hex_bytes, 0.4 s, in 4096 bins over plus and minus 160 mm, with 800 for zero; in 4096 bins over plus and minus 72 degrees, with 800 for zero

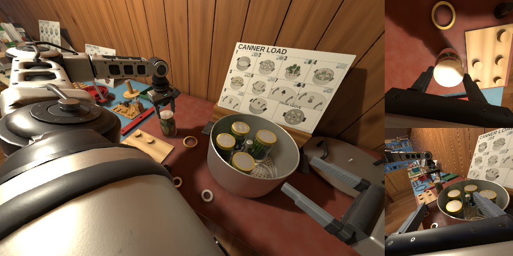R 240 265 123, -51 17 84, 85 0 52, 105. L -126 379 486, 0 100 0, -79 0 -61, 66. Base. Head 49 45. Camera 519, 0 70 71, 100 0 0

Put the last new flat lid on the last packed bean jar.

8008008008008008000AB7FE7FE8548047F580070E800800800800800
